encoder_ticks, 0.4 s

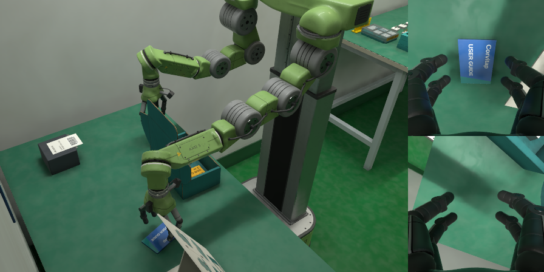R joints 0 -24 96 44 68 -157 34, 476 -199 920, 0 0 -100, 83 56 0, 64, tips 18 -40 146, 18 40 147, -18 40 147, -18 -40 146. L joints 4 53 20 21 38 -115 -39, 693 239 854, 0 0 -100, -29 96 0, 84, tips 18 50 147, 18 -50 147, -18 -50 147, -18 50 147. Torso joints 655. Base. Camera 1039 967 1830, -45 -65 -62, -83 56 1
2051,1775,3143,2548,2820,261,2433,64,18,-40,146,18,40,147,-18,40,147,-18,-40,146,2093,2648,2280,2282,2483,742,1603,84,18,50,147,18,-50,147,-18,-50,147,-18,50,147,655,0,0,2048

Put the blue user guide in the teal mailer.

2051,1775,3143,2548,2820,261,2433,64,18,-40,146,18,40,147,-18,40,147,-18,-40,146,2092,2680,2182,2281,2433,841,1553,86,18,51,147,18,-51,147,-18,-51,147,-18,51,146,655,0,0,2048
